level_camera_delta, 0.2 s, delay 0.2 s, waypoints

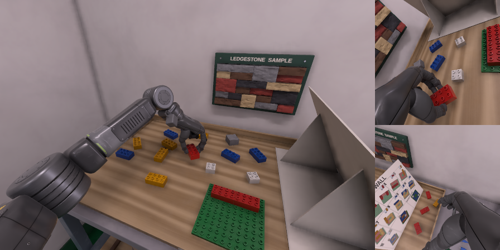R 594 32 161, -46 89 0, 39 21 90, 96, tips 15 -12 123, 21 106 124, 4 106 125, -13 107 122, -28 104 102. L 16 355 469, -1 100 0, -96 -1 -28, 27, tips 15 -24 124, 24 -66 125, 6 -65 125, -10 -40 63, -21 -40 56. Base. Camera 428, 0 48 88, 100 1 0

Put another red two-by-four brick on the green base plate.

R499500500t500500500i500500500r500500500 L521486415499534500486t502485496i499509498m500507498r500500496l500499497 B500500500
